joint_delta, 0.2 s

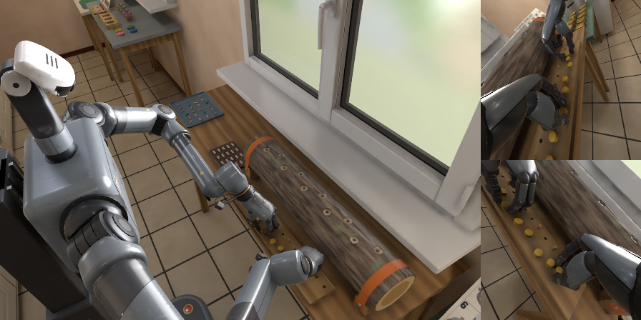R joints 25 83 -62 119 39 -28 40, 502 -273 893, 0 0 -100, 89 46 0, 14, tips 17 31 124, 25 62 125, 6 62 124, -13 40 67. L joints 50 37 -81 109 30 -49 42, 472 -80 893, 1 0 -100, -60 80 0, 15, tips 17 -30 124, 25 -62 125, 6 -62 125, -13 -40 67. Torso joints 740. Base. Camera 197 -682 1802, 26 69 -67, 90 -43 -10

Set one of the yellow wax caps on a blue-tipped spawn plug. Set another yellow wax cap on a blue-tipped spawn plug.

R500498500498500501499492t500503500i500495500m500496500r500500500 L501499500497501501499485t500496500i500505500m500505500r500500500 B500500500
